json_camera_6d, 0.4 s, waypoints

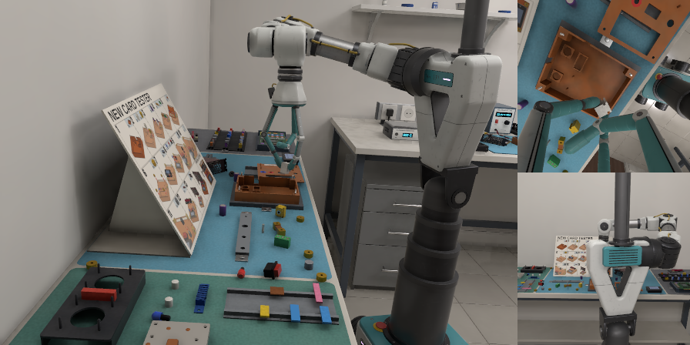R 70 -23 1072, -2 97 24, 100 3 -1, 36, tips 0 -14 200, -36 -20 140, -15 9 201. Base. Camera 398, 6 -95 -31
{"arm": {"position": [0.070, -0.023, 1.072], "rotation": [0.014, -0.237, 0.972, 1.000, 0.026, -0.008], "gripper": 0.036, "thumb": [0.000, -0.014, 0.200], "index": [-0.036, -0.020, 0.140], "middle": [-0.015, 0.009, 0.201]}, "base": [0.000, 0.000, 0.000]}

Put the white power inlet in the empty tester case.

{"arm": {"position": [0.022, -0.027, 1.074], "rotation": [-0.764, -0.210, 0.610, 0.637, -0.096, 0.765], "gripper": 0.021, "thumb": [0.000, -0.011, 0.199], "index": [-0.036, -0.020, 0.140], "middle": [-0.011, 0.004, 0.199]}, "base": [0.000, 0.000, 0.000]}
